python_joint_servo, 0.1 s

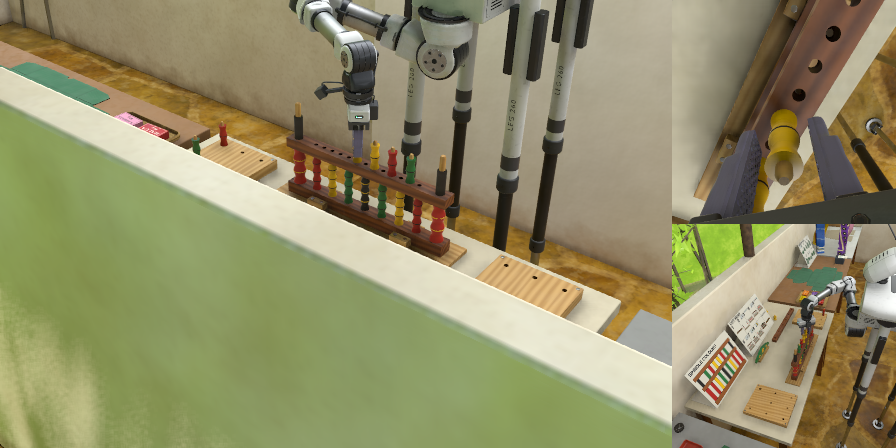R joints 78 104 -79 140 -72 87 -67, 538 -29 202, 0 0 -100, -76 -65 0, 36. Torso joints 684. Base. Camera 1873 991 1139, -64 -52 -57, -63 78 0
arm.servo_j([1.366, 1.811, -1.370, 2.449, -1.264, 1.512, -1.177])
arm.gripper.move(0.036)
torso.move(0.684)
base.move(0.000, 0.000, 0.000)

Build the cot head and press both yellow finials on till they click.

arm.gripper.move(0.044)
